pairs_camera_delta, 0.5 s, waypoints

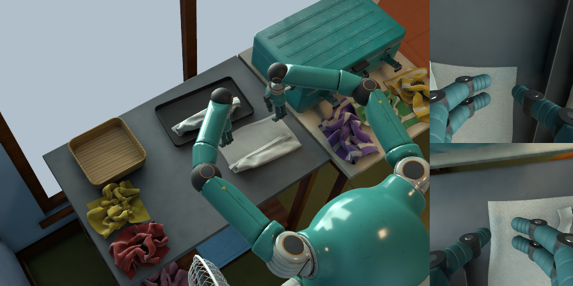R 220 -114 2004, 3 52 85, 52 72 -46, 22, tips 0 -20 146, 12 19 146, -12 19 146. L 21 -19 1939, -1 54 84, -52 -72 46, 22, tips 0 20 145, 12 -19 146, -12 -19 147. Base. Camera 2466, 2 -52 -85

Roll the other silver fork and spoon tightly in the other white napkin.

R: position x=+2 y=+12 z=+17 rotation rx=-0.6 ry=-0.4 rz=+0.2 grip=+1 thumb thumb_x=+0 thumb_y=-1 thumb_z=+0 index index_x=+0 index_y=+1 index_z=+0 middle middle_x=+0 middle_y=+1 middle_z=+0 | L: position x=+1 y=+8 z=+20 rotation rx=+0.1 ry=-0.1 rz=+0.1 thumb thumb_x=+0 thumb_y=+0 thumb_z=+1 index index_x=+0 index_y=+0 index_z=+0 middle middle_x=+0 middle_y=+0 middle_z=+0 | base forward=+0 left=+0 turn_left=+0.0
